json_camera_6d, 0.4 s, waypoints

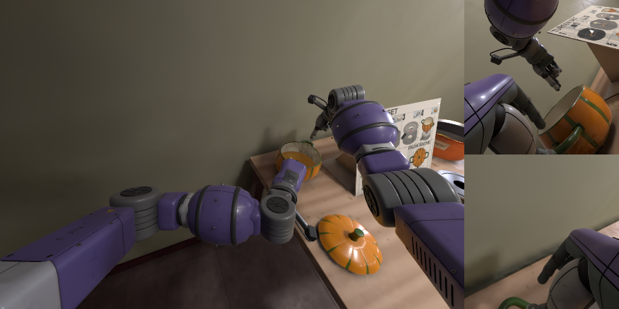R 346 -90 650, -14 67 73, 61 -52 59, 16, tips 15 25 124, 16 69 125, 6 43 75, -10 40 66. L 182 67 496, 16 14 98, -48 88 -4, 17, tips 15 -25 125, 15 -70 126, 6 -43 74, -10 -40 66. Base. Head 5 43. Camera 506, 0 -74 -68
{"right": {"position": [0.346, -0.090, 0.650], "rotation": [-0.778, -0.530, 0.337, 0.613, -0.523, 0.592], "gripper": 0.016, "thumb": [0.015, 0.025, 0.124], "index": [0.016, 0.069, 0.125], "middle": [0.006, 0.043, 0.075], "ring": [-0.010, 0.040, 0.066]}, "left": {"position": [0.182, 0.067, 0.496], "rotation": [0.862, 0.461, -0.210, -0.479, 0.877, -0.044], "gripper": 0.017, "thumb": [0.015, -0.025, 0.125], "index": [0.015, -0.070, 0.126], "middle": [0.006, -0.043, 0.074], "ring": [-0.010, -0.040, 0.066]}, "base": [0.000, 0.000, 0.000], "head": [0.089, 0.742]}

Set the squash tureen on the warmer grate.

{"right": {"position": [0.346, -0.088, 0.653], "rotation": [-0.779, -0.529, 0.336, 0.612, -0.525, 0.591], "gripper": 0.010, "thumb": [0.016, 0.031, 0.123], "index": [0.016, 0.064, 0.124], "middle": [0.006, 0.043, 0.073], "ring": [-0.010, 0.040, 0.065]}, "left": {"position": [0.183, 0.068, 0.499], "rotation": [0.863, 0.460, -0.210, -0.478, 0.877, -0.045], "gripper": 0.010, "thumb": [0.015, -0.028, 0.124], "index": [0.015, -0.066, 0.125], "middle": [0.006, -0.043, 0.074], "ring": [-0.010, -0.040, 0.066]}, "base": [0.000, 0.000, 0.000], "head": [0.089, 0.742]}
